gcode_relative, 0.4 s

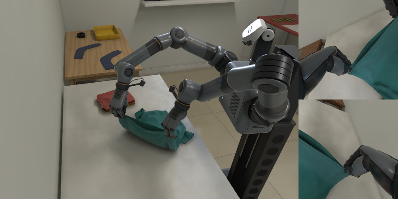R 642 -32 947, -10 -15 -98, 56 81 -18, 0, tips 15 39 124, 24 51 125, 6 48 125, -13 48 121. L 430 116 953, -13 -12 -99, -75 -63 17, 0, tips 16 -41 125, 24 -54 126, 6 -51 126, -13 -48 121. Base. Camera 607 857 1671, -9 -81 -58, -100 9 2

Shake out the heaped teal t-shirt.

T1 G91 G1 X16.0 Y23.3 Z-29.8 A1.4 B-0.8 C-0.5 S0.0
T2 G91 G1 X15.4 Y22.6 Z-29.9 A1.1 B-0.6 C1.2 S0.0
